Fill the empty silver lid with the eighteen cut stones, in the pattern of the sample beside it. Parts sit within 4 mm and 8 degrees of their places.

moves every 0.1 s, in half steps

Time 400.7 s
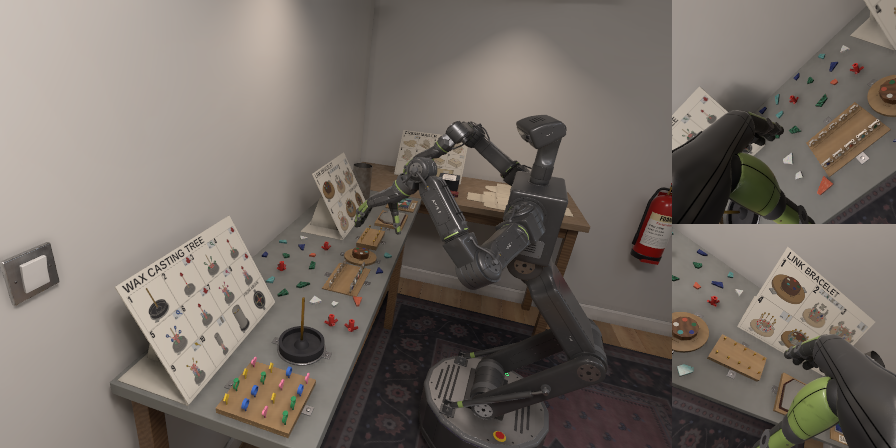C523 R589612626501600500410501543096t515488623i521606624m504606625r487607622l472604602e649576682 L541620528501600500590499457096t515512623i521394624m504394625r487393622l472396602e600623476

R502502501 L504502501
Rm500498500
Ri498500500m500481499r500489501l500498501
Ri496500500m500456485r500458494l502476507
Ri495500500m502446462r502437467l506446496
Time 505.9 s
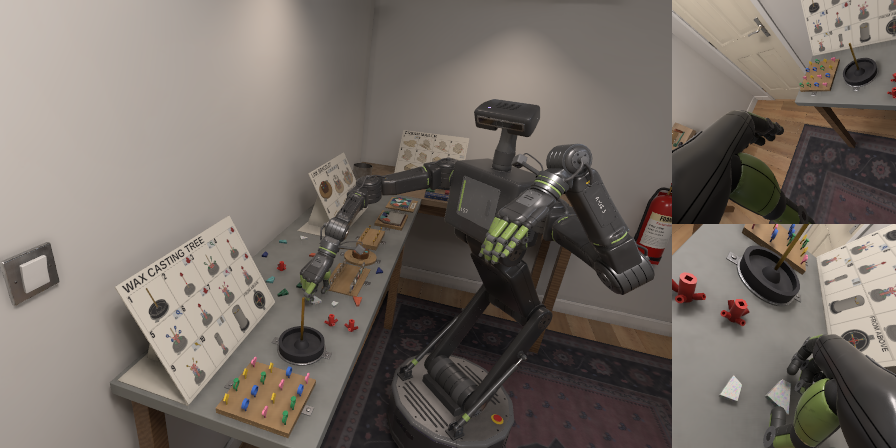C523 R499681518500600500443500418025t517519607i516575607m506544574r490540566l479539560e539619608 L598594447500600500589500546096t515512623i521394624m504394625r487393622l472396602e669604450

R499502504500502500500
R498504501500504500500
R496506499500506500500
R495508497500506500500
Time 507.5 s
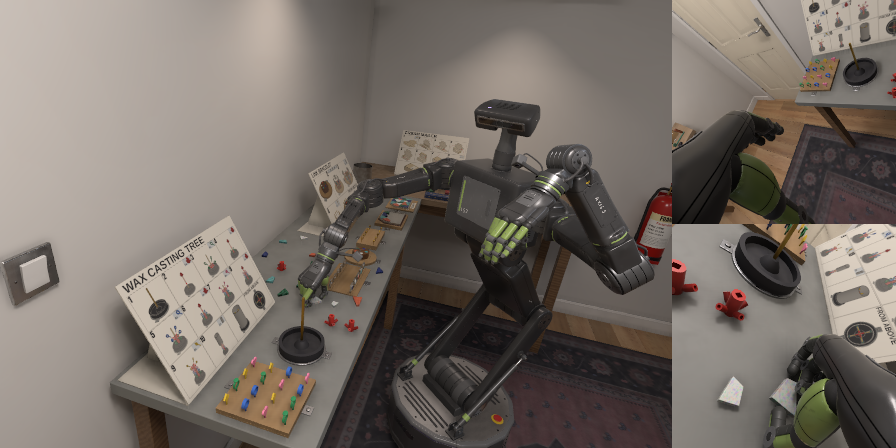C523 R497686517500600500439500421025t517519607i516575607m506544574r490540566l479539560e541622605 L598594447500600500589500546096t515512623i521394624m504394625r487393622l472396602e669604450

hold
hold
R501496504
R503492503498500501500t500504499i500495500
hold
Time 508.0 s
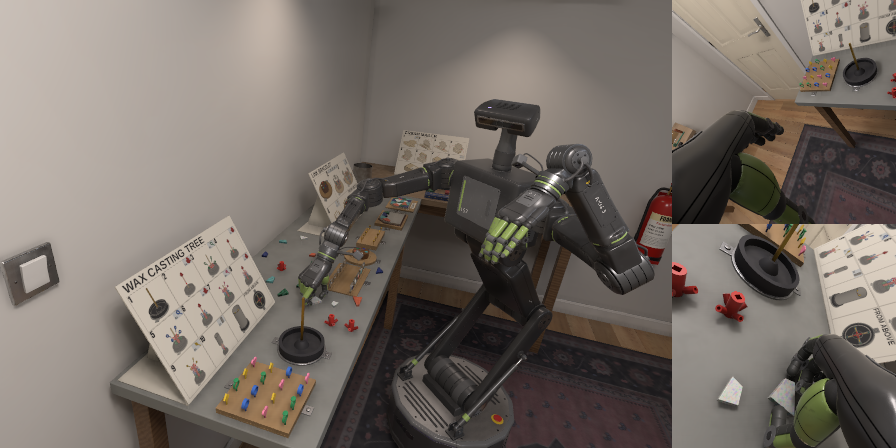C523 R498684517500600500439500421022t516521606i517572607m506544574r490540566l479539560e540622606 L598594447500600500589500546096t515512623i521394624m504394625r487393622l472396602e669604450

Rt500504500i500495500
Ri500495500
Rt501503500i501495500
Ri501495500
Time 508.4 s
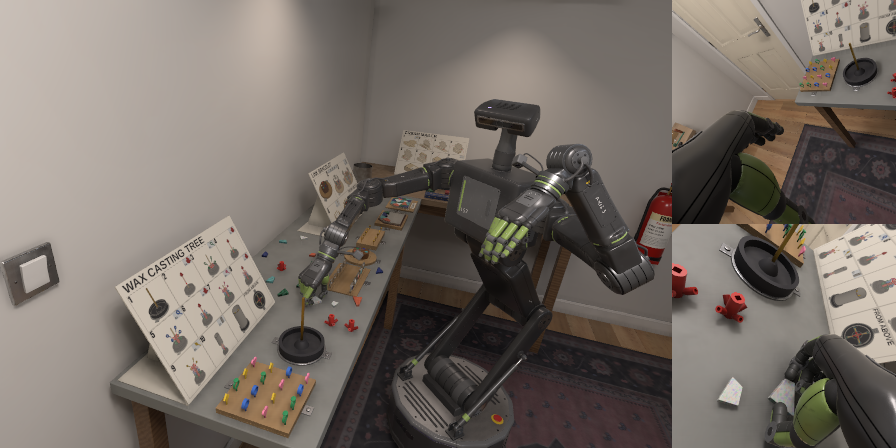C523 R498684517500600500439500421017t517524607i517567608m506544574r490540566l479539560e540622606 L598594447500600500589500546096t515512623i521394624m504394625r487393622l472396602e669604450

Rt500500499i500499499
R501502502t499503498i500497498m500500497r500501498l500500498
Rr500500497l501500497
Rt500504499i501495499m500500497
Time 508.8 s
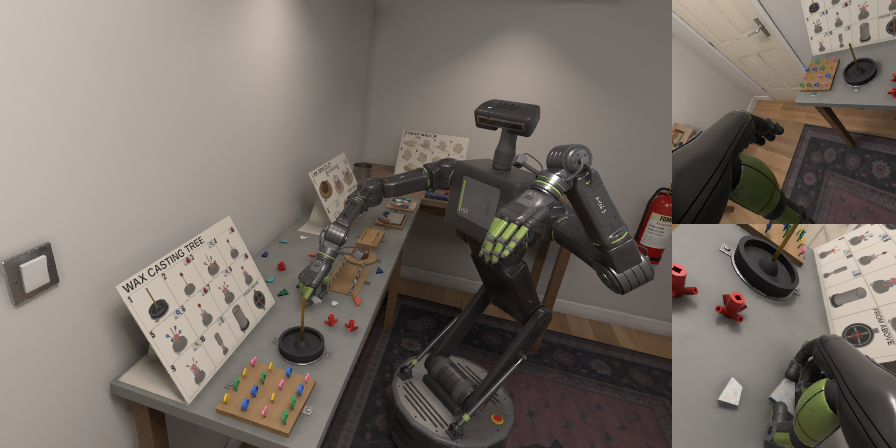C523 R498684517500600500439500421016t517524606i517568608m506544572r490540564l479539557e540622606 L598594447500600500589500546096t515512623i521394624m504394625r487393622l472396602e669604450

Rt500503499m500500497r500500497l501501497
Rm500500497r500500497
Rm500500497l500500498
R501498502t500504498i501494497m500500497r500500497l500500498
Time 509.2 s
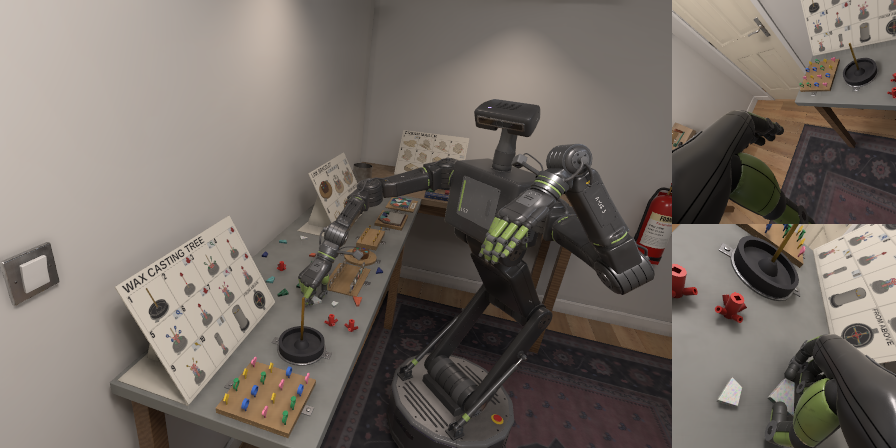C523 R498684517500600500439500421016t517524607i517568608m506544568r491540561l479540555e540622606 L598594447500600500589500546096t515512623i521394624m504394625r487393622l472396602e669604450

R501484504500498500500t500507497i501491496m500500497
R502464506500496500500m500500497r499501498l500501498
R505440517500488500500t500508497i502490496m500500497r499501498
R511428532500476500500m500501498l500501498
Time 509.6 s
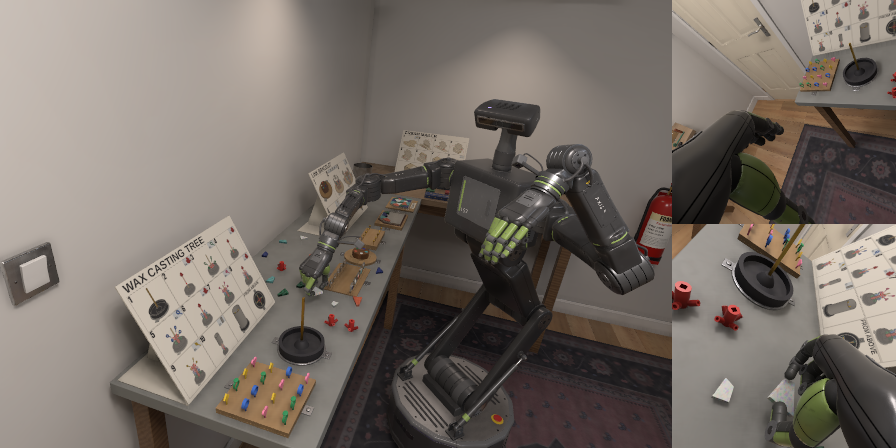C523 R498674520500600500445500417016t517524607i517568608m506544564r490541558l479541552e539618610 L598594447500600500589500546096t515512623i521394624m504394625r487393622l472396602e669604450

R519436565500470500500r500501498
R528456596500466500500e488476610
R533478613500464500500e498486621
R534494617500464500500t500507497i501491496m500500499r500502499l500501500e506494615
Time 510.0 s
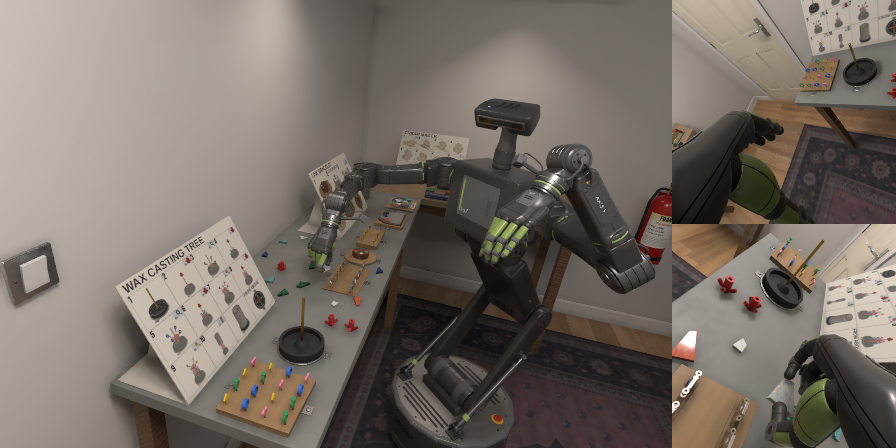C523 R504666540499600499468499405017t517524607i518568608m506545563r490542556l478541551e536614631 L598594447500600500589500546096t515512623i521394624m504394625r487393622l472396602e670603450

R534504619501464498500
R536502617501464498500
R536502617501464498500
R533504615501466498500i501492496
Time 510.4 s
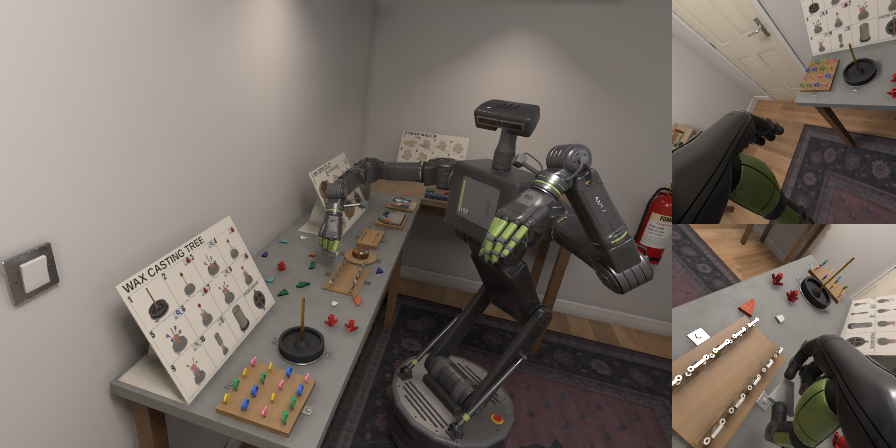C523 R511666566500600500494500400017t517524607i518568608m506545562r490543556l478542551e542615655 L598594447500600500589500546096t515512623i521394624m504394625r487393622l472396602e669604450

R530504606500470500500
R528504590500472500500
R521502565501478498500
R515502544501486498500
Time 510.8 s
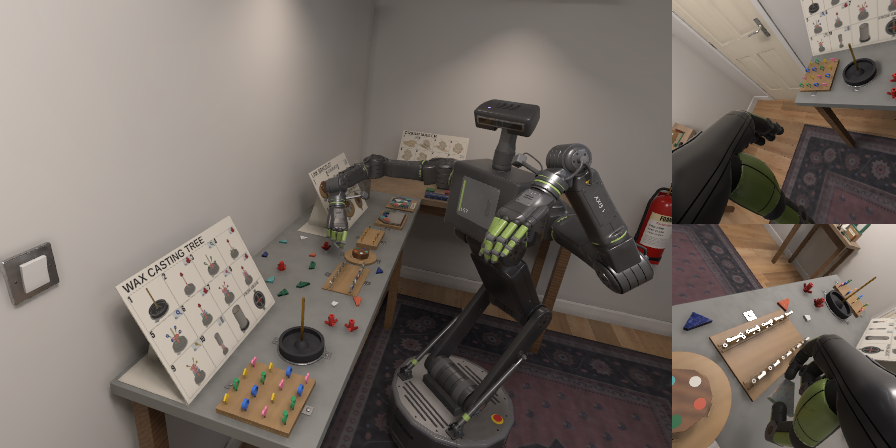C523 R516666583500600499512499401017t517524607i517568608m506545562r490543556l478542551e549614670 L598594447500600500589500546096t515512623i521394624m504394625r487393622l472396602e669604450

R509504523i502491497
hold
Ri501491496
hold
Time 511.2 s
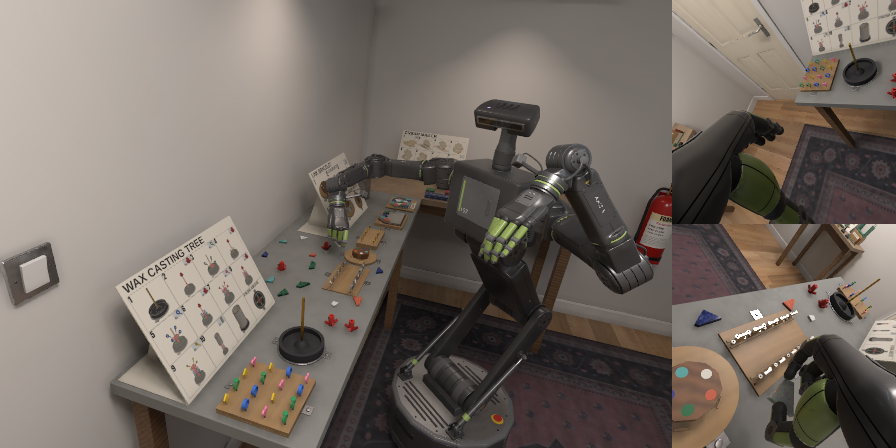C523 R517666584500600499514499401017t517524607i517567608m506545562r490543556l478542551e550614671 L598594447500600500589500546096t515512623i521394624m504394625r487393622l472396602e669604450

hold
Rt500506497i502492496
B500500497
Ri501492497 B501502490
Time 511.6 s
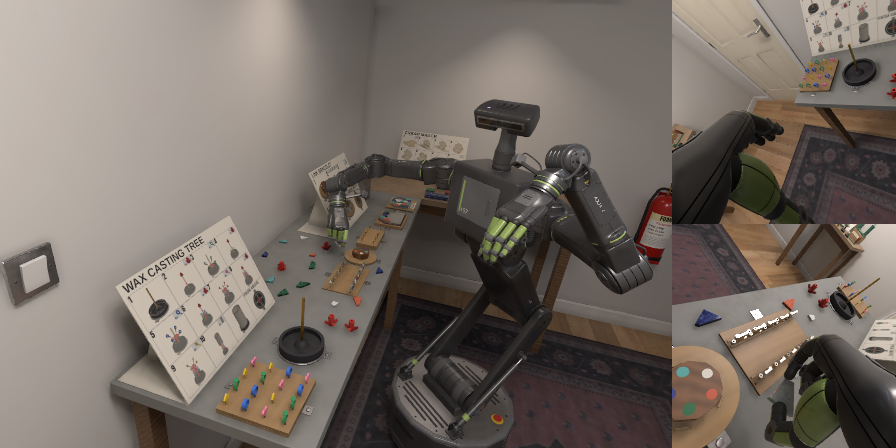C523 R517666585500600500513499401017t517524607i518567608m506545562r490543556l478542551e550614672 L597594447500600500589500546096t515512623i521394624m504394625r487393622l472396602e669604450

B502504479
B503505468
B504507458
B505509449
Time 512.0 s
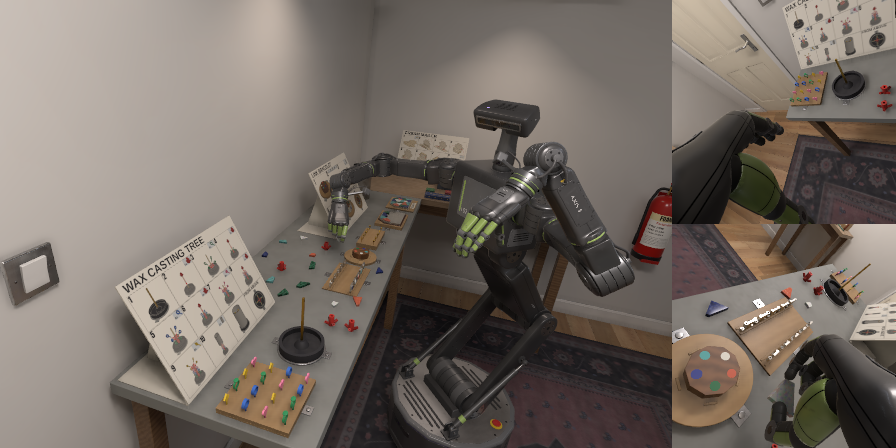C523 R518666597500600500502500400017t517524607i517568608m506545562r490543556l478542551e559614678 L583594451500600500593500536096t515512623i521394624m504394625r487393622l472396602e656604446

B505510440
B506510434
B507511429
Rt499505498 B507512425
